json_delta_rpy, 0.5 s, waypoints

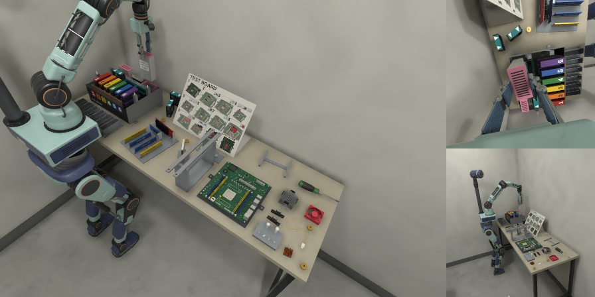R 574 100 323, -1 0 -100, -100 -8 1, 39. Base. Camera -302 -895 1009, 61 31 -73, 55 -83 11

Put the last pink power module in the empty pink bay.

{"arm": {"position": {"x": 15.8, "y": 18.2, "z": -51.4}, "rotation": {"roll": 0.4, "pitch": -0.6, "yaw": -4.8}, "grip": 0.21}, "base": {"forward": 0.0, "left": -0.1, "turn_left": 0.0}}
